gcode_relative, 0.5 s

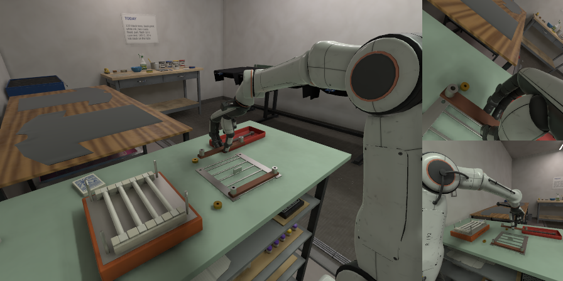R 658 -139 81, -3 0 -100, 100 1 -3, 19, tips 22 46 176, 34 86 178, 9 85 177, -14 61 81, -31 59 73. Base. Camera 57 355 468, 73 -53 -42, -60 -80 -2

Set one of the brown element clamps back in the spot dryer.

G91 G1 X1.4 Y73.6 Z54.1 A0.1 B-0.1 C-0.1 S4.1
